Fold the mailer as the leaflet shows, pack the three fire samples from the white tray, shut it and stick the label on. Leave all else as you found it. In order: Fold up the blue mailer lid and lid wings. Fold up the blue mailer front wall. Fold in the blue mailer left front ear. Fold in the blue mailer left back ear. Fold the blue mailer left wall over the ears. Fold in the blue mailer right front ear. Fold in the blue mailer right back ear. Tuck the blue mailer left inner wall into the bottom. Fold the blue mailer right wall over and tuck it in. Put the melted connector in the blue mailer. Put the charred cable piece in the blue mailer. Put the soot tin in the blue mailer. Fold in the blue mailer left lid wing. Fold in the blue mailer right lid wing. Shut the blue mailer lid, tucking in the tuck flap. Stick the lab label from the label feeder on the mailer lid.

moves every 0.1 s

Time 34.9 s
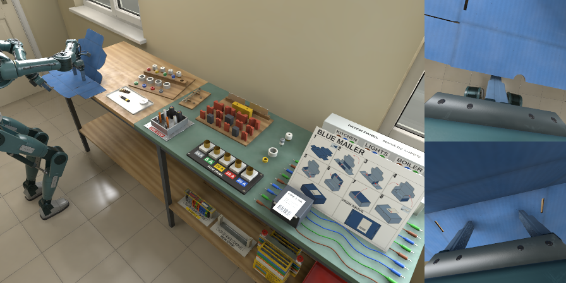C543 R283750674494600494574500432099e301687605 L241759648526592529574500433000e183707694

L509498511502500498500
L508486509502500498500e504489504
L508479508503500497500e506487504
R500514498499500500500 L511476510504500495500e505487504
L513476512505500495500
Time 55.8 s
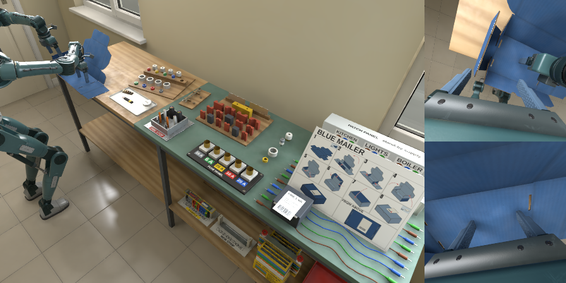C543 R291750667496600496575500433089e308688597 L253712680510598515582500443100e180665703

L496465506
L498479504
L500493502
hold
hold
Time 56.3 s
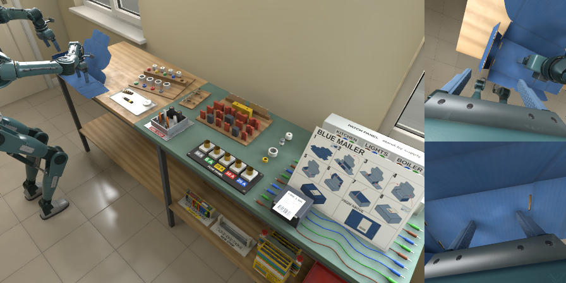C543 R291750667496600496575500433089e308688597 L252704681510598515582500443100e179661703

R499492495500499504495
R503470493503500505480e513486486 L503502501
R511453491508503505500e521479473 L515503501500502500500
R512452485511504507480 L527505500500505500500
R515460477513503509500 L534507500500507500500e528500491
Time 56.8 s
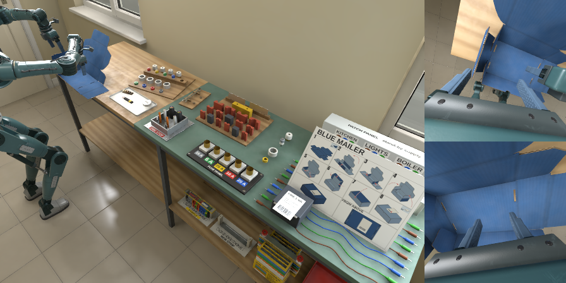C543 R295732662487599509571516432056e315682586 L260706681510599514579500439100e184661702

R517469471513502510481 L536508500500507500500e527499490
R518480462513502511500 L535510500500507499500
R519488456512501512482 L534516501500507499500
R520493453512500513500 L529528502501505500500
R519496453512500513483 L522540502501503500500
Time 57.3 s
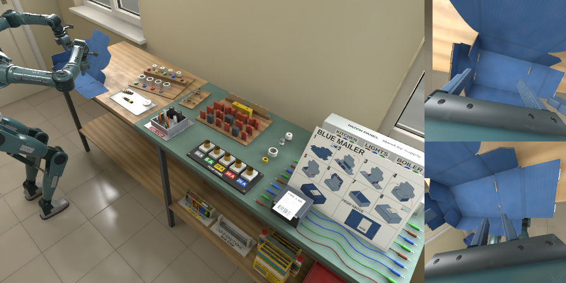C543 R305723640468589532564546438024e323684552 L277716681511599512572500431100e198664696

R510501452512500513500 L515549503
R498506451512500513489 L510552503
R483512454510500512500 L505553502e504524497
R473518460509500510493 L502551501e503522497
R467525468508500509500 L501545501
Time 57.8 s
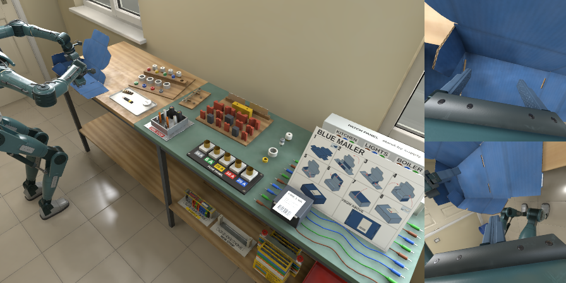C543 R299729616451572549552569449000e316683518 L281743682512599512572500430100e202677694

R466531477507500508500 L500539501
R470538495504500505500 L500531500
R477540510e505515513 L500524500
R487527512e506512514 L499521501
R498511506500500500500e502506507 L499521501
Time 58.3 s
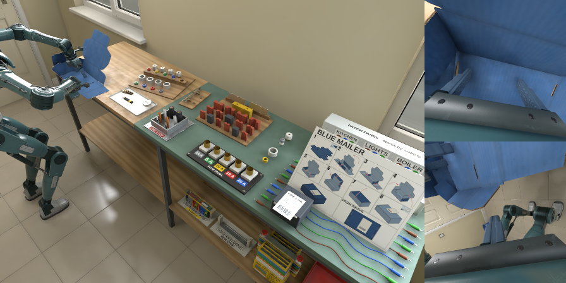C543 R287745615447567552548574453000e314685516 L281750682513598512572499430099e202683693

hold
hold
R513498516
R524495529
R528491531
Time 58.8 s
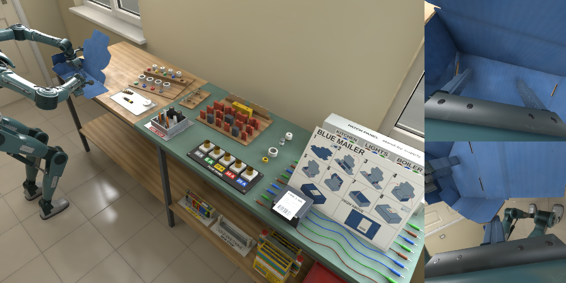C543 R293743623447567552548574453000e315688520 L281750682513598512572499430099e202683693

R525488526
R518486528
R510487533
R500492536
R491498535
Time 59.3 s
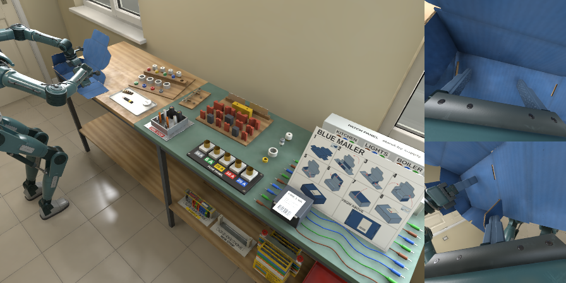C543 R297737638447567552548575453000e319693534 L281750682513598512572499430099e202683693

R482503529
R475505523e502504519
R470509514
R470511507
R481509503
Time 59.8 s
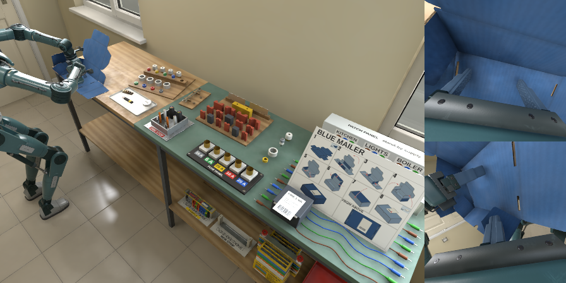C543 R283740646447567553548575453000e320696544 L281750682513598512572499430099e202683693

R493504502
hold
R505501500
R521497497
R538492492
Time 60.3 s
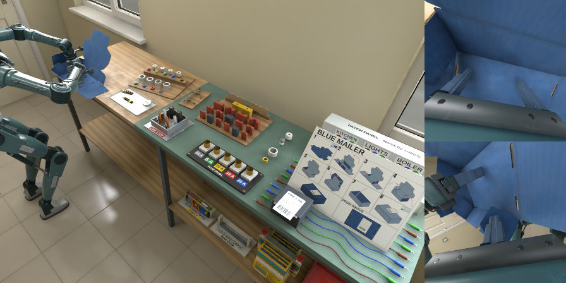C543 R287739645447567553548575453000e320696543 L281750682513598512572499430099e202683693

R545492484
R545494480501500501500
R548497485503500504500
R553498494506500507500
R554501504505500506500e501505514
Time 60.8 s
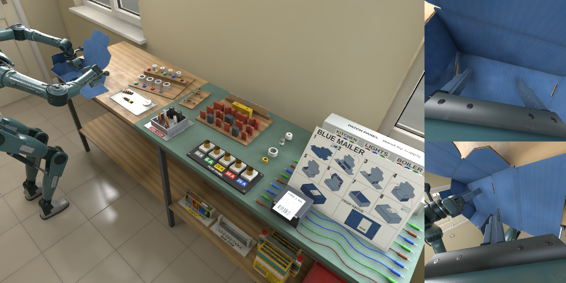C543 R313735638443560557543580458000e319694536 L281750682513598512572499430099e202683693

R553504513503500504500e503505529
R552506520e503505541
R550509524e501503550
R540511528
R528514532
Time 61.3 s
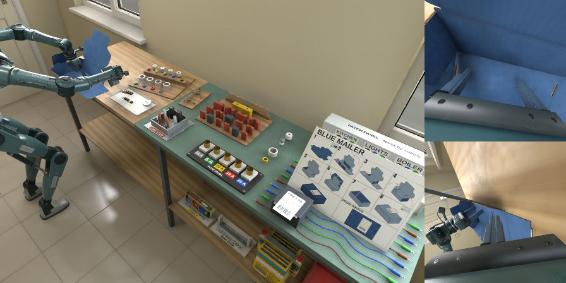C543 R336738648441557558540582460000e320696559 L281750682513598512572499430099e202683693

R513517533
R499517533
R487513526
R481506516
R479498501
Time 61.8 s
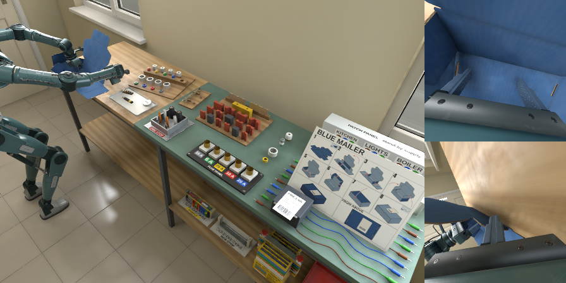C543 R331743660442558557541582460000e316698574 L281750682513598512572499430099e202683693

R478489490e510499460
R475486487
R471487492
R468491502
R468495510
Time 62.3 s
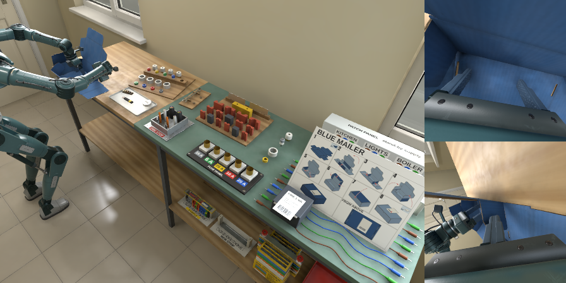C543 R316736657442558558541582459000e319698557 L281750682513598512572499430099e202683693

R472501518
R478505526
R486510532
R493514533
R498512524e494503523
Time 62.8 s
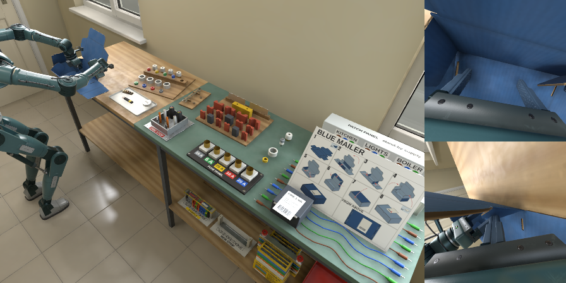C543 R307739670442558557541582459000e317700567 L281750682513598512572499430099e202683693

R501507512e498499510
hold
hold
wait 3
R502504502
hold
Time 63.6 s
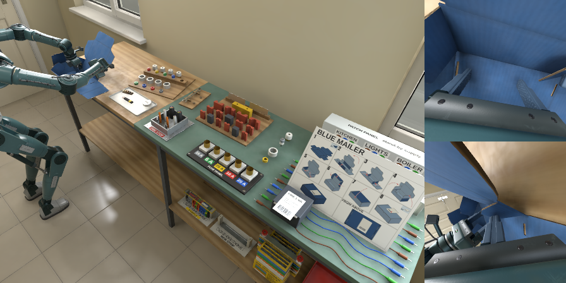C543 R307740672442558558541582460000e316700570 L281750682513598512572499430099e202683693

hold
hold
R503499491496505505500
R505494481492509511500
R509492477490511513500
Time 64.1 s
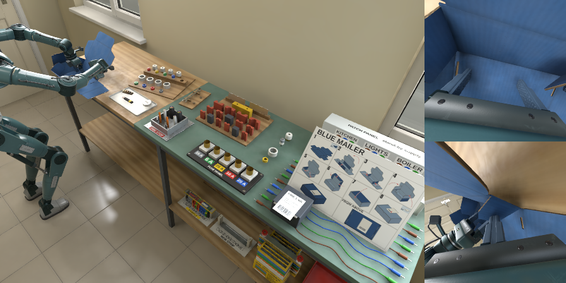C543 R308739667442556558532582453000e318700565 L281750682513598512572499430099e202683693

R511493478489511513500
R515494479489510513500
R517494480490510514510
R516493482490510514508
R513491483489510514515
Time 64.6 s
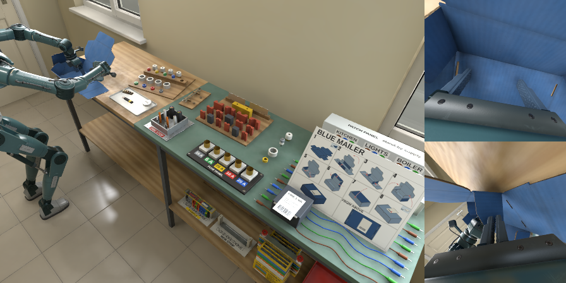C543 R314734655440553560501575434006e320697554 L281750682513598512572499430099e202683693

R509488486489510514500e504489487
R506487487490509514519
R504487488490509514500
R503487489490509514516
R502487490489509514500
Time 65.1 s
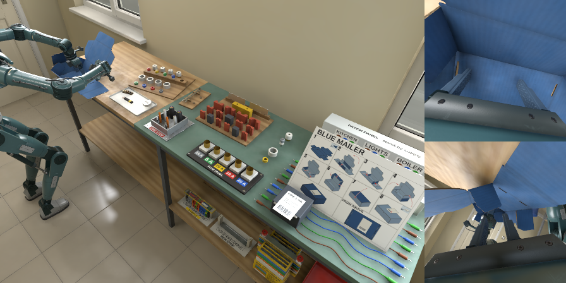C543 R317726648438549561471559424037e321692547 L281750682513598512572499430099e202683693

R502488490489509514519
R501489491489509514500
R501490492489509514521
R500491494490509514500
R499492494490508514521
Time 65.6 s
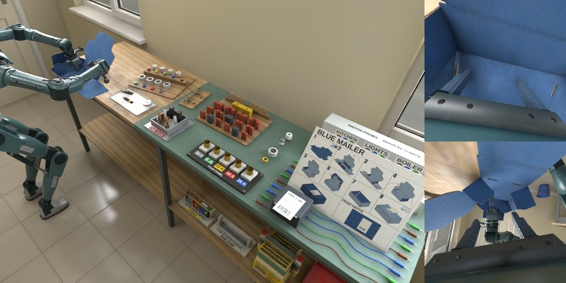C543 R316719642437545563446533422071e321689540 L281750682513598512572499430099e202683693

R499492494489508514500
R499492495489508513521
R499492495489508513500
R499493495490507513500
R500496498494504508500
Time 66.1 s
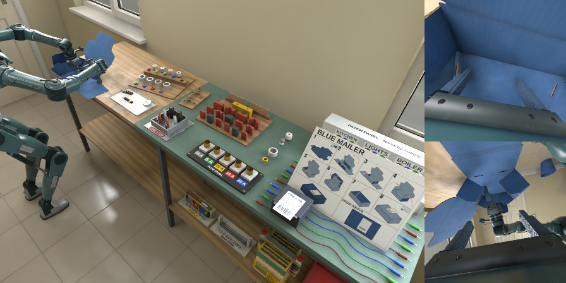C543 R315714638436541564430503428100e321686535 L281750682513598512572499430099e202683693

R501500500
R501502502500500501500e500496498
hold
hold
R489507516504500504503
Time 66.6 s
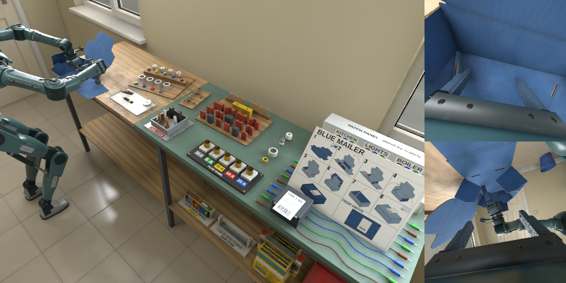C543 R314713638435540565429500429100e321685535 L281750682513598512572499430099e202683693

R476512530509501508506
R469515537511501511500e494537520
R470514536511501511503e489546522
R472515534510501510500e484549523
R476516531509501508500e481545522
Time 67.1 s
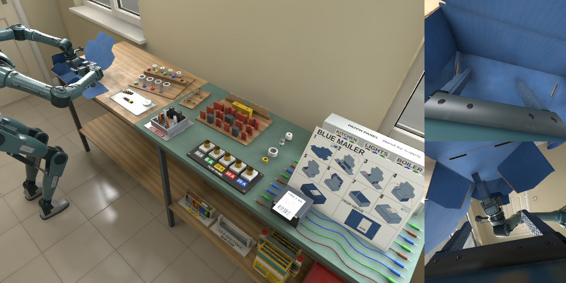C543 R299719655431517571429501430109e317704545 L281750682513598512572499430099e202683693

R483520522505501505500e484533517
R491522513
R497521507
R500519504500500500489
R499513503
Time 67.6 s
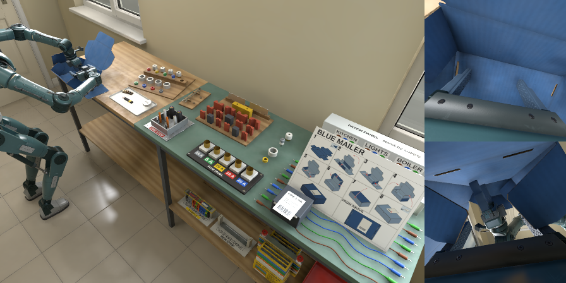C543 R293728661431510572428503431108e311714551 L281750682513598512572499430099e202683693

R498511502498500500479
R497511503497499500500
R497510504497499501487 L499517500
R496511504497499501500 L498498500
R496511504497499501500 L497475499
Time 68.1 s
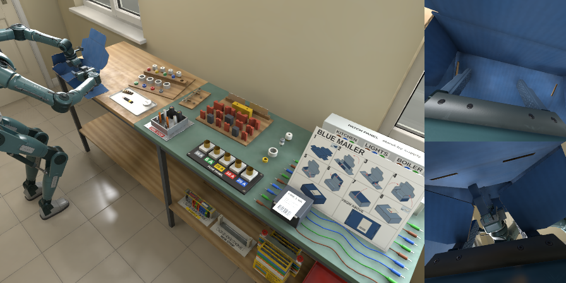C543 R291730662431513571429502430076e311715552 L281750682512599512572500430100e202683693

L497453499e496472506
L496443499499500500487
L493446499497500500500
L489449499495501500475
L484453500494501500500
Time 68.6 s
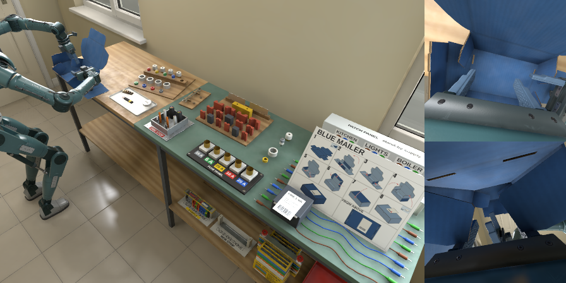C543 R290730663430514570429502430076e311714552 L277723681513599509571497430079e198670697

L481458501492501499483
L473466505489501497500
L464473511487501496500e453497517
L456486517486502494500e442506517
L454496520485502492500e437512513
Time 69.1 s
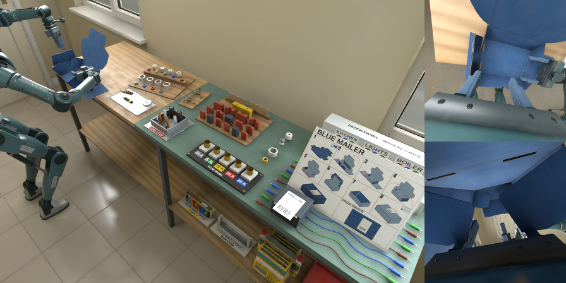C543 R290730663430514570429502430076e311714552 L260705685520597489569479430062e177667704

Re499502500 L453503523485501492500
L454505524485501491500
R501509499 L459512524485501489500
L465521525485501488500
L474529523486500488500
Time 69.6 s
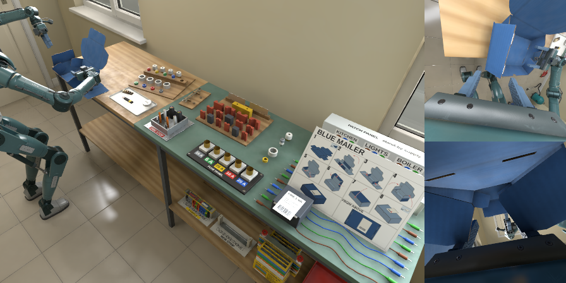C543 R290730663430514570429502430076e312714552 L237710697537585463560448439062e144676704

L482535519487500489500
L495537508491500491500
L505535497495500494500
L512532489497500497500
L514528488
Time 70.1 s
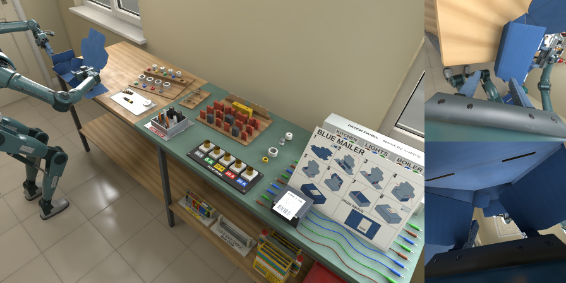C543 R290730663430514570429502430076e312714552 L234727699549572451551431449062e137685701

L510518492
L504507497
hold
hold
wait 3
L501500501
